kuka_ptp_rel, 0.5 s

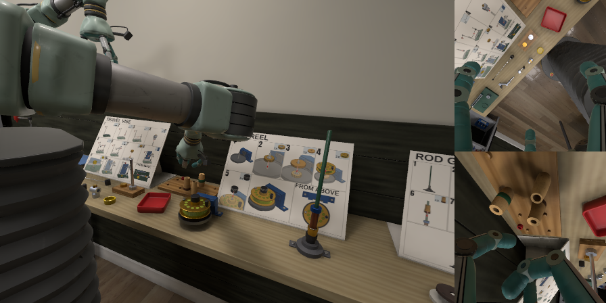R joints 80 16 -93 83 -116 56 81, 588 77 118, 25 52 -82, -89 45 2, 38, tips 0 -30 138, -18 -10 95, -26 15 147. L joints 131 50 -90 108 -110 142 -81, 373 258 457, 0 0 -100, 0 -100 0, 142, tips 0 82 147, 71 -41 147, -71 -41 147. Torso joints 350. Base. Camera 102 -532 378, 75 62 -24, 65 -76 5

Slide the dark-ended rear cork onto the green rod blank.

R: PTP_REL {A1 -2.91, A2 -0.52, A3 -0.50, A4 -1.67, A5 -1.36, A6 -2.16, A7 -0.17}
R: GRIP(37.9)
